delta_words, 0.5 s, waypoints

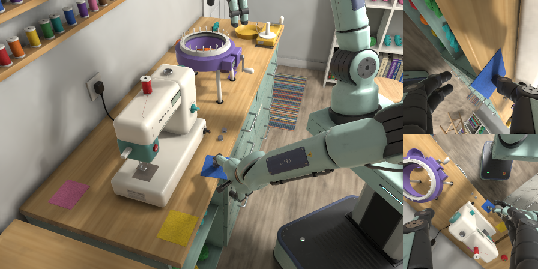R 52 345 964, 0 100 0, 42 0 -91, 152, tips 0 -92 177, 15 90 178, -15 90 178. L 52 824 728, -23 77 60, -57 -61 56, 86, tips 0 57 177, 15 -51 178, -15 -51 178. Camera 807, -3 65 76, 100 4 0

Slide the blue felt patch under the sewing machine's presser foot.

R near 1 L right 3 up 18 away 2 tipaway 3 ccw 6 tipleft 5 close 14t500500500i500516500m500516500
